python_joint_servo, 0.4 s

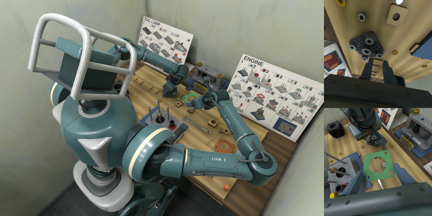R joints 79 58 -84 115 -84 47 -19, 459 -104 178, 23 65 -72, 94 -33 0, 81. L joints 95 7 -118 74 -90 92 -25, 502 121 87, 0 50 -87, -100 0 0, 25. Torso joints 356. Base. Camera -129 -464 947, 45 46 -77, 66 -75 -7
right.servo_j([1.372, 1.005, -1.472, 1.999, -1.464, 0.817, -0.336])
right.gripper.move(0.081)
left.servo_j([1.661, 0.129, -2.065, 1.298, -1.567, 1.609, -0.429])
left.gripper.move(0.025)
torso.move(0.356)
base.move(0.000, 0.000, 0.000)

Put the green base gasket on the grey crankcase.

right.servo_j([1.454, 0.976, -1.410, 2.242, -1.449, 0.902, -0.182])
right.gripper.move(0.078)
